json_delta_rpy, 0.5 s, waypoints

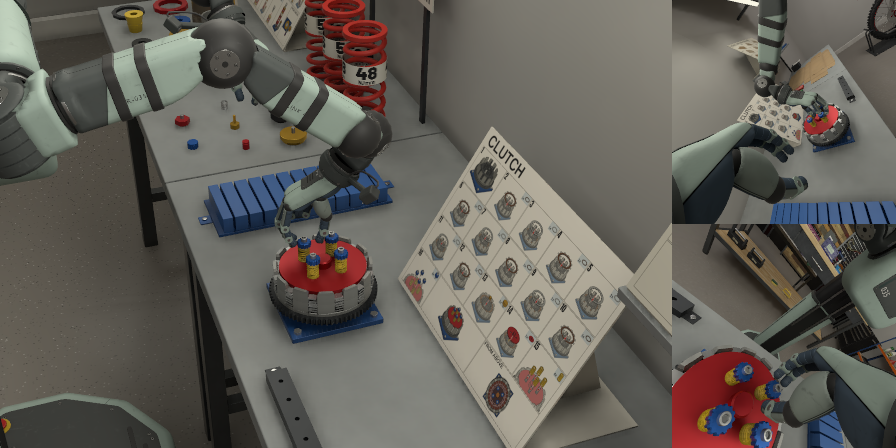R 475 -218 124, 0 1 -100, -95 30 0, 28, tips 12 19 105, 20 60 105, 5 60 105, -8 34 56. L 458 30 253, -5 -26 -97, -51 84 -20, 29, tips 13 -18 105, 20 -60 105, 5 -60 106, -8 -34 55. Base. Camera 95 -1469 1054, 27 78 -57, 94 -33 -1

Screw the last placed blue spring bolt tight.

{"right": {"position": {"x": -0.7, "y": 2.2, "z": -5.2}, "rotation": {"roll": -0.1, "pitch": 0.3, "yaw": 40.9}, "grip": 0.18, "thumb": {"thumb_x": 0.8, "thumb_y": 7.0, "thumb_z": 0.0}, "index": {"index_x": -0.8, "index_y": -7.0, "index_z": 0.0}, "middle": {"middle_x": 0.0, "middle_y": -4.5, "middle_z": 0.0}, "ring": {"ring_x": 0.0, "ring_y": 0.2, "ring_z": -0.5}}, "left": {"position": {"x": -0.6, "y": 1.7, "z": 0.2}, "rotation": {"roll": -0.1, "pitch": 0.0, "yaw": 0.0}, "thumb": {"thumb_x": 0.1, "thumb_y": 0.1, "thumb_z": 0.0}, "index": {"index_x": 0.0, "index_y": -0.1, "index_z": 0.0}, "middle": {"middle_x": 0.0, "middle_y": -0.1, "middle_z": 0.0}, "ring": {"ring_x": 0.0, "ring_y": -0.1, "ring_z": -0.7}}}
